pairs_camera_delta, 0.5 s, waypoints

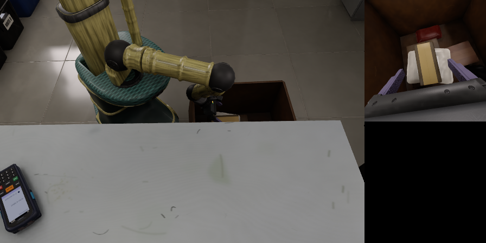R 199 -42 1302, 64 42 64, -2 85 -53, 110. Camera 1395, -6 -54 -84

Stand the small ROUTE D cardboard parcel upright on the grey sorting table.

position x=+12 y=+21 z=+30 rotation rx=-0.1 ry=-0.4 rz=+0.1
